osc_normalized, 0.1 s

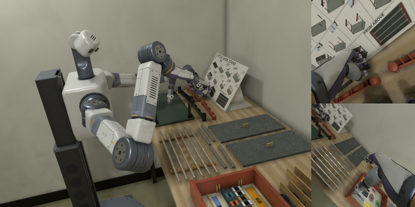R 411 -325 1184, 5 3 -100, 95 29 6, 96, tips 15 -12 123, 21 106 124, 4 106 125, -13 107 122, -28 104 102. L 766 381 831, 1 7 -100, -100 1 0, 11, tips 15 -34 124, 24 -60 125, 6 -60 125, -10 -40 60, -21 -39 54. Base. Camera 174 -1169 1572, 14 90 -42, 97 -20 -11

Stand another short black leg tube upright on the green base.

[0.000, 0.000, 0.000, 0.000, 0.000, 0.000, -1.00, 0.000, 0.000, 0.000, 0.000, 0.000, 0.000, 0.000, 0.000, 0.000, 0.000, 0.000, 0.000, 0.000, 0.000, 0.000, -0.015, 0.011, 0.121, -0.045, -0.050, 0.096, 1.00, 0.000, 0.000, 0.000, 0.000, 0.000, 0.000, 0.000, 0.000, 0.000, 0.000, 0.000, 0.000, 0.000, 0.000, 0.000, 0.000, 0.000, 0.000]
